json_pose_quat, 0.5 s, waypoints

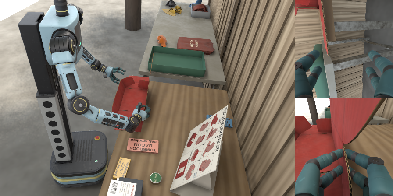R 485 -186 833, 46 85 -26, 88 -46 3, 0, tips 19 -7 128, 19 6 128, -19 5 128, -19 -8 128. L 361 290 762, 89 -30 -35, -32 16 -94, 92, tips 19 54 131, 19 -54 131, -19 -54 131, -19 54 131. Base. Camera 295 -1238 1770, 15 77 -62, 99 -14 6
{"right": {"position": [0.485, -0.186, 0.833], "rotation": [0.303, -0.674, -0.419, -0.527], "gripper": 0.000, "thumb": [0.019, -0.007, 0.128], "index": [0.019, 0.006, 0.128], "middle": [-0.019, 0.005, 0.128], "ring": [-0.019, -0.008, 0.128]}, "left": {"position": [0.361, 0.290, 0.762], "rotation": [0.343, -0.463, 0.679, -0.456], "gripper": 0.092, "thumb": [0.019, 0.054, 0.131], "index": [0.019, -0.054, 0.131], "middle": [-0.019, -0.054, 0.131], "ring": [-0.019, 0.054, 0.131]}, "base": [0.000, 0.000, 0.000]}

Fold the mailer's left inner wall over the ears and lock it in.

{"right": {"position": [0.490, -0.188, 0.831], "rotation": [0.322, -0.698, -0.405, -0.495], "thumb": [0.019, 0.003, 0.124], "index": [0.019, -0.021, 0.110], "middle": [-0.019, -0.022, 0.107], "ring": [-0.019, 0.026, 0.097]}, "left": {"position": [0.406, 0.272, 0.700], "rotation": [0.344, -0.469, 0.660, -0.476], "thumb": [0.019, 0.055, 0.131]}, "base": [0.000, 0.000, -0.001]}
